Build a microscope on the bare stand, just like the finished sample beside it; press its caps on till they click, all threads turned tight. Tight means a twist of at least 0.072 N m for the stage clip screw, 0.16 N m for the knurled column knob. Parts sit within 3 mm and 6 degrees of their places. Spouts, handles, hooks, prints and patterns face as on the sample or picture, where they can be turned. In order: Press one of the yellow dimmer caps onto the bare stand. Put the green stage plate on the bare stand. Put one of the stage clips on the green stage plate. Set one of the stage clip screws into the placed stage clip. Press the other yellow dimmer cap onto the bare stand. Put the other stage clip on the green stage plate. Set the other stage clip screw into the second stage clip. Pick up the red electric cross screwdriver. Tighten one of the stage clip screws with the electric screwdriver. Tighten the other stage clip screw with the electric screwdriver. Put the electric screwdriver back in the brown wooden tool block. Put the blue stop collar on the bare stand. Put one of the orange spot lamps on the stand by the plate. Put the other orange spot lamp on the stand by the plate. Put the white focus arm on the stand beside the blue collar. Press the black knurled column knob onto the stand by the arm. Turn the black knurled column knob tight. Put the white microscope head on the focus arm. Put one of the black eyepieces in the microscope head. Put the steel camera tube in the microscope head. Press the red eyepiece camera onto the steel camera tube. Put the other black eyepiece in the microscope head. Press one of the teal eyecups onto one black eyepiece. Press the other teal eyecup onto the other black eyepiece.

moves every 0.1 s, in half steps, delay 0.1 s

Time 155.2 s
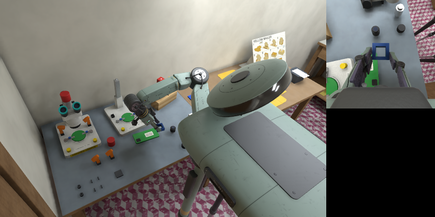C543 R504725456549585520539499408044e555662482

R468468537500460500500e496484492
R468468539500460500500e500480490
R468466539500458500500e504482492
R466466539502458500500e506490496
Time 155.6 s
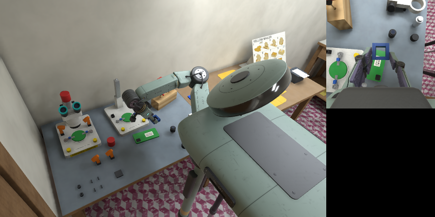C543 R497717465539585535568499426044e555659481

R466466539502460500500e506494496
R464466540500460500500
R464464540500460500500
R462464542500458500500
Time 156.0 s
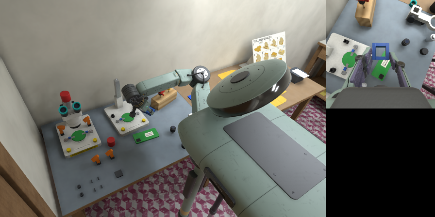C543 R489710473527585545586499449044e556659481

R460464540502458500500
R458462542502458500500
R458460542502460500500
R456460544500460500500
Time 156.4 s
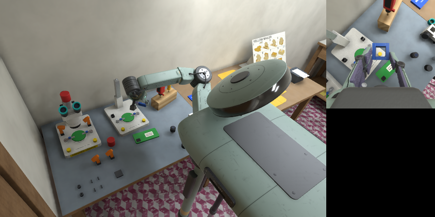C543 R482703480515585551596499473044e557659481

R454458544500458500500
R452458544500458500500
R452456544502460502500
R450456546502460502500
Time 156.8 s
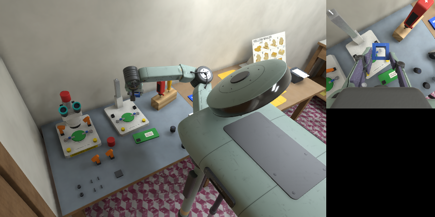C543 R473695490500585553600499502044e558659481

R446456550502458500500
R442456551500458500500e480514507
R438456553500460500500e469524511
R433460555502460502500e462522508
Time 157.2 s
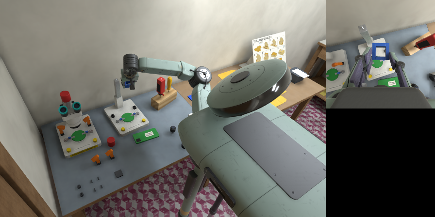C543 R461685500484585550595499531044e556660481

R427474557502462502500
R432492553502468500500
R450514538502480500500
R475528517
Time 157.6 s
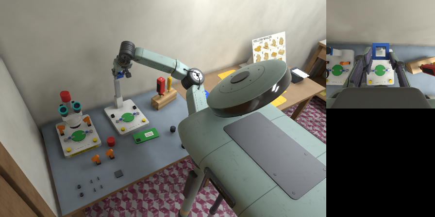C543 R447680511472585544584499555044e547664482

R492524506
hold
R500502498
hold
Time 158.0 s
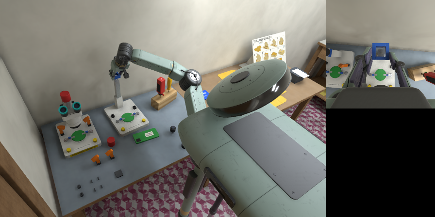C543 R444684514470585544582499557044e546667483

hold
R502504500
R502508502500502500500
R502512502
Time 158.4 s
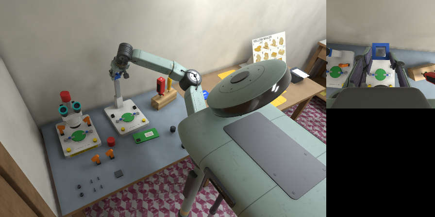C543 R444684514470585544582499557044e546667483

R502512502
R502512502500502500500
R502512502
R502512500
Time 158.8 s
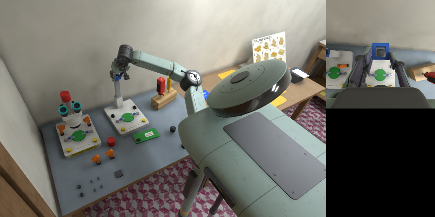C543 R444687514471585545583499556044e547668484

R502512500
R500510500
R500512500
R500512500
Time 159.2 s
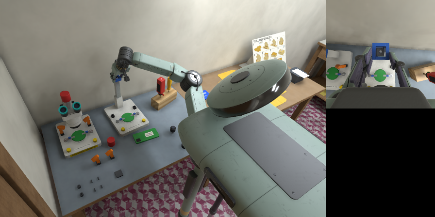C543 R445689514471585545583499556044e547669484

R500512500
R500510500
R500512498
R500510498
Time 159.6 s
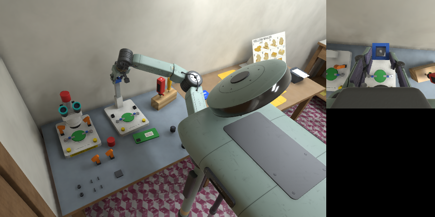C543 R445692514471585545583499556044e548670485

R500508498
R502504498498500500500
hold
hold
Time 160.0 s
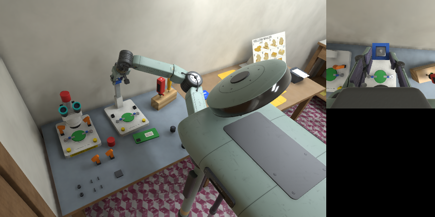C543 R444693514470584545583500556044e548671485

R502518498
R502536498
R502550498
R500552498e506532510
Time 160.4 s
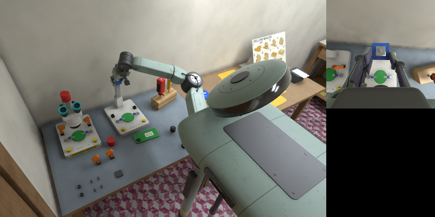C543 R445697514470584545583500556044e549672485

R500554498
R500556498
R502556498
R502554498
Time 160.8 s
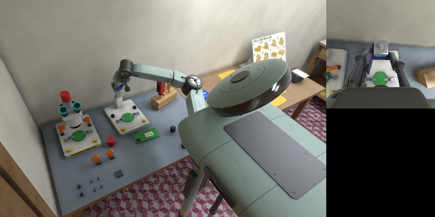C543 R444710514470585545583500556044e551680488

R502552498
R500550498
R500542498
R502532498
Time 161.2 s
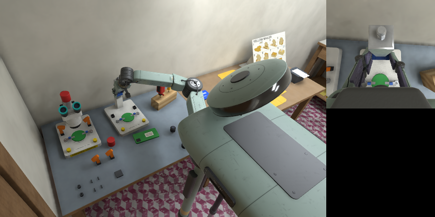C543 R444719514470585544583500556044e551683488

R502516498
R500506498
hold
hold
R500500500500500500500
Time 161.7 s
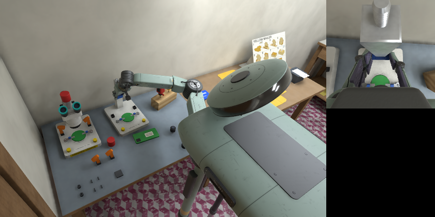C543 R445723514470584545583500556044e552685489

hold
hold
hold
R500500500500500500513
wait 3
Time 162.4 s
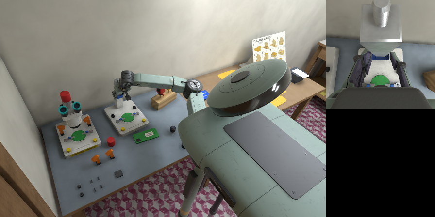C543 R445723514470584544583500556052e552685489

hold
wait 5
R500494500
R500492500
hold
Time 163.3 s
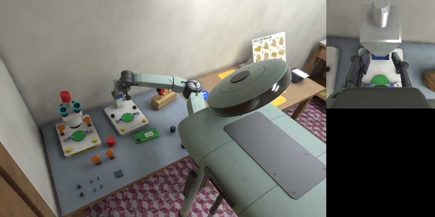C543 R445722515470584545583500556057e552685489

hold
hold
R506486490
R513470479
R517452469498494498500
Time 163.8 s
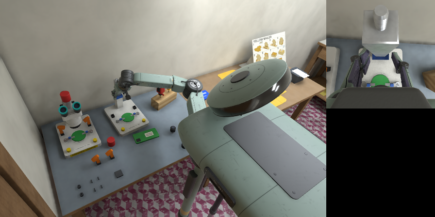C543 R445720513470584544583500556057e553683488

R518444461496488496487
R517446445492478494500
R511456428488468491500
R506472416488464489500
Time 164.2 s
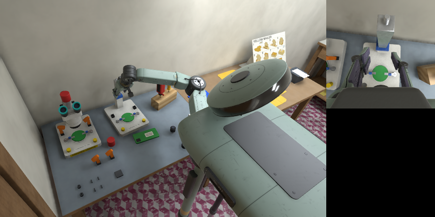C543 R449710505469586540578500563052e555679488

R500482412489462487500e488498499
R496492408489462487500e480504501
R494498410491462488500
R492504408493462486500
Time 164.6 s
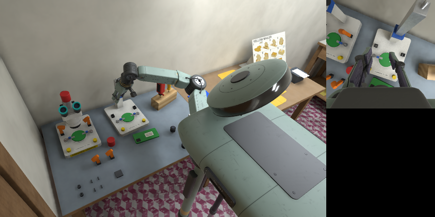C543 R449706488467591524559500581044e554678487

R492506410493462486500
R492508408493462486500
R492510410493462486500
R492512410495464486500
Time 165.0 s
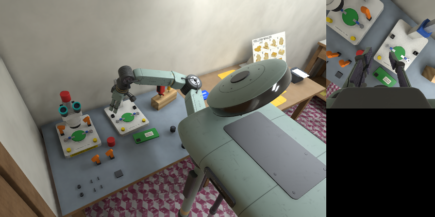C543 R448707466473596510531499595044e545677486

R490514411495464484500
R490516411497462484500
R490518411499462484500
R492522414501462486500
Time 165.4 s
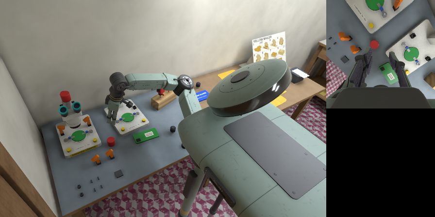C543 R446710450481598502508500600044e536677485

R492526416501464486500
R492532418501462484500
R492540420501462484500
R493550432503464486500
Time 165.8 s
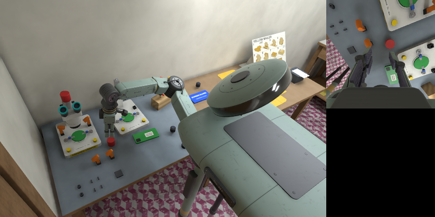C543 R444715432492600499481500598044e523677480

R494558448503470488500
R495556468502482494500
R497548484500492498500
R500526496
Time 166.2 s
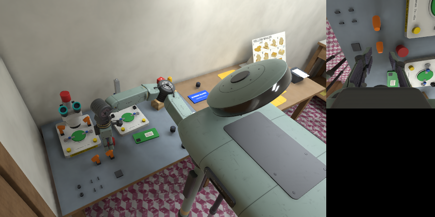C543 R443727420500600500460500592044e512682476

R502508500
R500500500
hold
hold
hold
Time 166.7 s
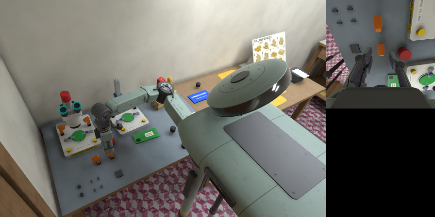C543 R443730420500600500460500592044e512683476

R500502500
R500504500
hold
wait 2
R500504502502494498500
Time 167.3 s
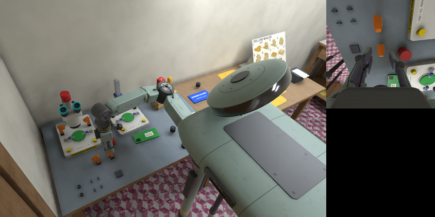C543 R443730420500600500460500592044e512683476

R498510502502488496500
R498522500502486494500
R500532500502486494500
R500542500502490498500
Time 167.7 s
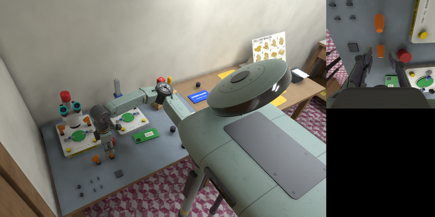C543 R443733420503600501453500588044e511684476

R500544500500496500460
R500540500500500500460
R500528500500500500460
R500516500500500500460
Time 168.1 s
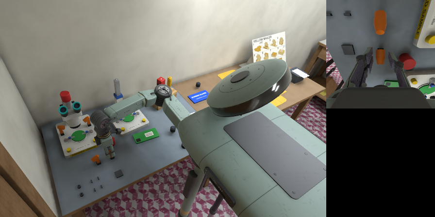C543 R443741420504600502450500587037e510688476

hold
hold
hold
R500482500
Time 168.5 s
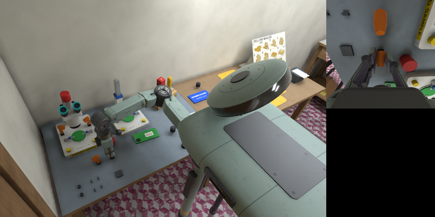C543 R443743420504600502450500587022e510689476

R500464500
R500454502500508500500
R500456504500518500500
R500460510500530500500
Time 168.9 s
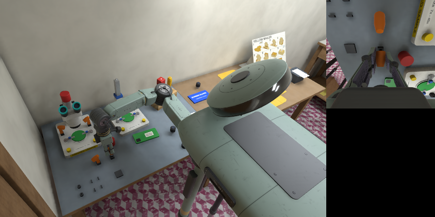C543 R443736420504600502454500589022e510686476

R499464514500536500500
R499468518500538500500
R499472522500538500500
R499474528500540500500
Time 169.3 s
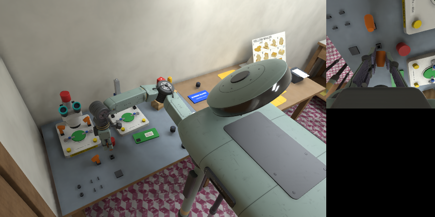C543 R443728424504600500481500598022e513680476

R497476530500540500500
R497480532500540500500
R496482534502540500500
R498484534502540500500
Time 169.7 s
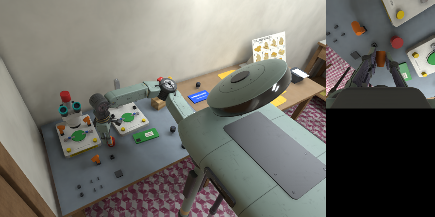C543 R442724430504600499506500600022e515678477

R498486534500540502500
R498488536500540502500
R498488536500540500500
R498490536500538500500
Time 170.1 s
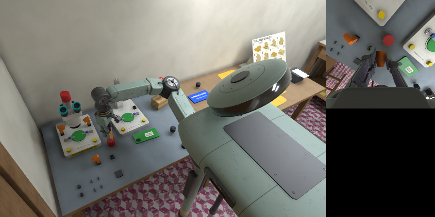C543 R442721437503600499535500594022e519675478

R496490536500538500500
R496492536502538500500
R498492538502540500500
R498492538502540502500
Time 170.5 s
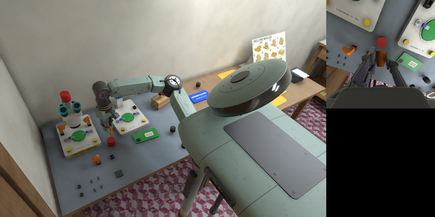C543 R441719444503600499559500581022e522673479

R498494538500538502500
R498494536500538500500
R498494538500540500500
R496494538502540500500
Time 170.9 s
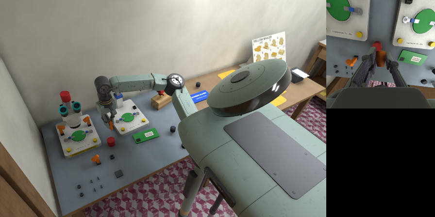C543 R441718452502600498580500561022e525672480

R496496536502538500500
R496496536500540500500
R498496538500540502500
R498496538502540502500
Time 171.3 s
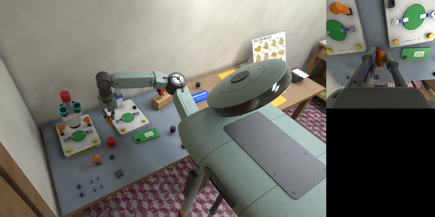C543 R440717460501600498593500536022e526670480

R498496538502538500500
R496498536500538500500
R498500538500540500500
R498500538502540500500
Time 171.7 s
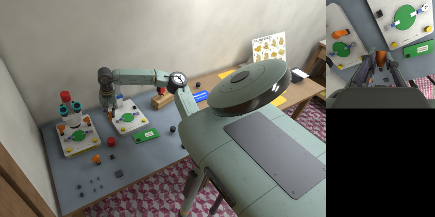C543 R439716468500600498600500508022e528669480

R498498538502540500500
R496500538500538500500
R496502538500538500500
R498504538502538500500
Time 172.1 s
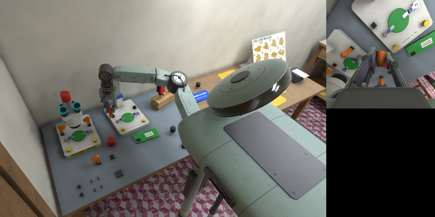C543 R439716476500600499598500479022e528668480

R498502536502540500500
R498504536502540500500
R496508536500538500500
R496510536500538500500
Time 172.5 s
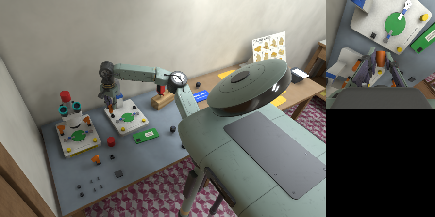C543 R439717484500600500588500452022e528668480

R496514534502538500500
R499518532502540500500
R499522530502540500500
R499526524500536500500
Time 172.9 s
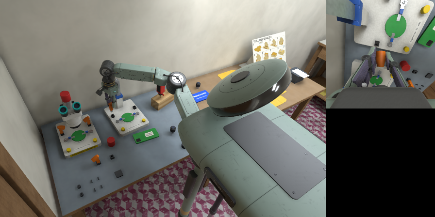C543 R438721491500600500571500429022e527669480

R499530518500534500500
R499534512500522500500
R500538508
R500526504
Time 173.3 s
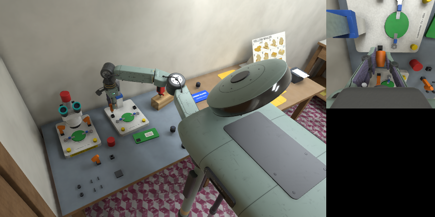C543 R438727494500600500556500417022e527671480

hold
hold
hold
R500500500
R500504500
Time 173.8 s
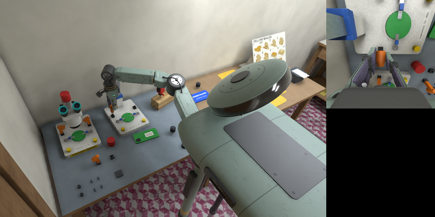C543 R438730494500600500556500417022e527673481

R500508500
R500512500
R500512500
R500512500
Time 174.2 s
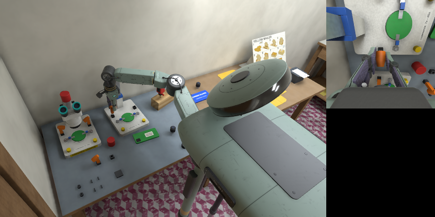C543 R438731494500600500556500417022e527674481

R500512500
R500512500
R500512500
R500512500
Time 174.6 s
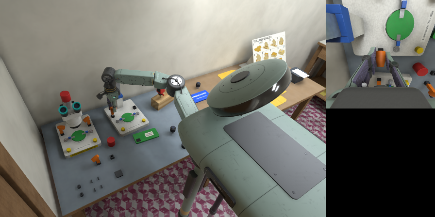C543 R438734494500600500556500417022e527675482

R500514500
R500516500
R500518500
R500520500
